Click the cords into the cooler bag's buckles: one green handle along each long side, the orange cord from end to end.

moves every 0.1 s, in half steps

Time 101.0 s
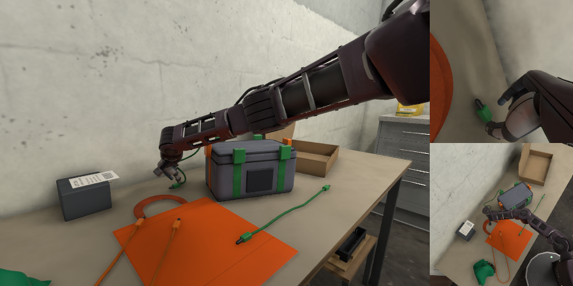C513 R467570422533587537425500566017t513519604i512560606m505536562r492534556l482533550e527507363

R507534503
R502516500
hold
R503500497500500498500
Rt500504500i500494500
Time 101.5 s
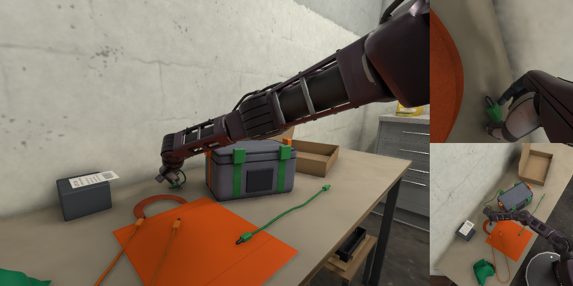C513 R468575423534587537425501566017t513519604i512560606m505536562r492534556l482533550e526510361

R502498498
Rt500504500i501494500
Rt500504500i501493500
Ri501494500
Rt500503500i501493499
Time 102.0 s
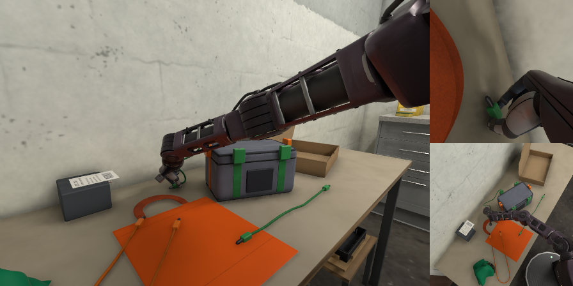C513 R468575423534587537425501566007t513525604i513551606m505536562r492534556l482533550e525510361

Rt500503500i501493499
Rt500504500i501494500
Rt500503499i500496499
Rt500507498i501492497m500500498r500500498l500500499
Rt501512496i502488494m500500497l500500498
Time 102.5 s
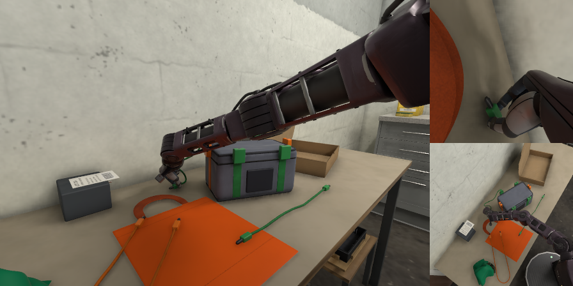C513 R468575423534587537425501566004t513525604i513548606m505537562r492534555l482533549e525510361

Rt501510497i502491496r500500497
Rt501506498i501495498m500500497l501500498
Rt500504499i500497499m500500497r500500498l501500498
Ri500496499r500500498
Rm500500498r500500498
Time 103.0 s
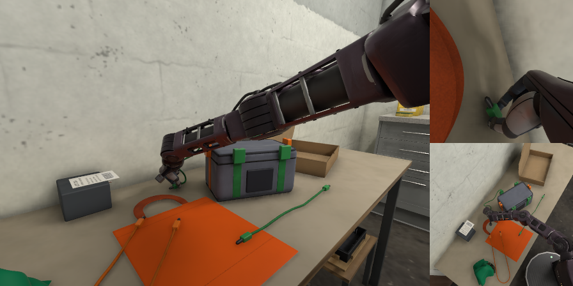C513 R468575423534587537425501566005t513525604i513548605m506537557r492534552l483533546e525510361

Rr500501498l500501499
hold
R502498498498502502500
R500498498495508507500
R500498498491516512500
R500498498486524520500
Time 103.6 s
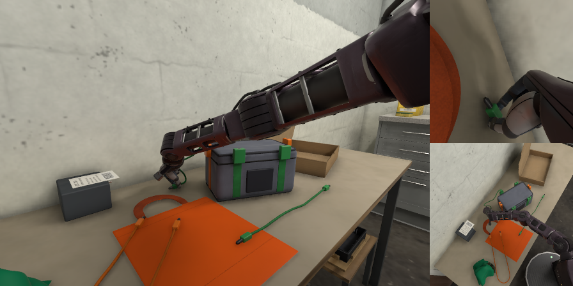C513 R468575423531590531430500571005t512525604i513548605m506537557r492535550l482534545e525510361

R500498498481532525500
R500498498478536530500t501506499
R499500496478538532500i501494498m500500499
R501500496481538533500t502507498i501493498r500501499l500500499
R501500496483538535500t502508498i501492497m500500498r500501498
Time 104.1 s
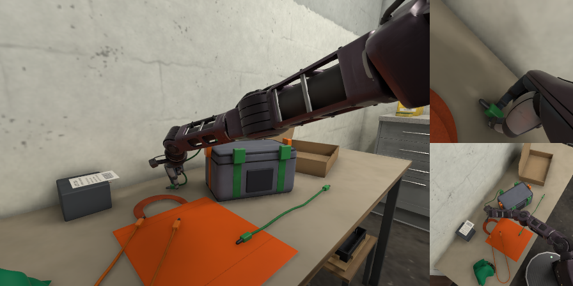C513 R467575422513599507455499589004t513526604i513548605m506537556r492535550l482534545e525510361

R501500496486538536500t502509497i502491496l500500498
R501500494488538536500t502510497i502489496m500500498r500501498
R503500493490538537500t502509498i502491497m500501498l500501499
R503500493492538537500t502507498i501492498e532496513
R503500493494538538500t502506499i501493498
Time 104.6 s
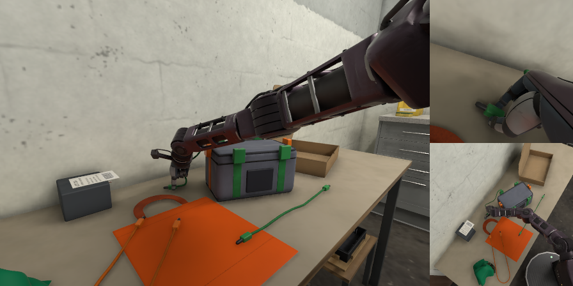C513 R466575421483599499486499599004t513526604i514549606m506538553r492536548l482535543e531510364

R502502491496538538500t501505499i500494498m500500501
R502502491501538539500t501503499i500495498r500499501l500500501
R502504489503538538500t502505499i501494498m500499502
R500504490505538538500t502506498i501492497
R500504490506538538500t502507498i501491497m499500500
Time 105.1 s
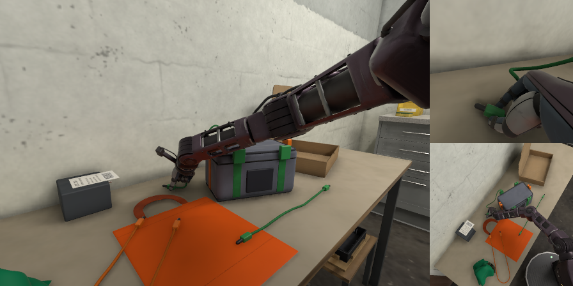C513 R466575420456590507515499599004t513526604i513549605m506537555r492535549l482535544e539511366

R497504488508538537500t501509497i502489496m500501499r499501499l500500499
R497504488510536535500t501510497i502488496m500501498
R498504490511532530500
R498502490509524523500t501510497r500500499
R499500494507516513500
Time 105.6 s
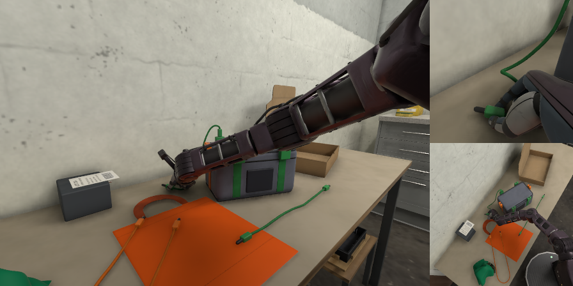C513 R465575418438573529542500591004t512527604i513549606m506538553r491536547l481535543e540516364

R497486495505508505500
R499462496506500499500
R500430498512490489500t502508498i502489496
R500400500518482480500t501505499i501493498
R500406498518482480500t501504499i501494498m500500501r500500501l501500501
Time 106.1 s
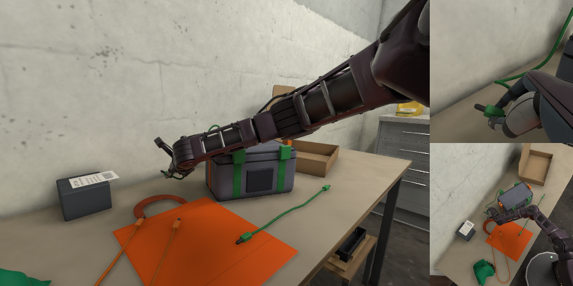C513 R465561418442575532537489592005t512526604i513548606m506538553r491536547l481535543e543511367

R502442498511490487500m500499502
Rt501506499i501493498r500499502
Rt501505499i501494498l500499501
Rm500500501
R500498498m500500501
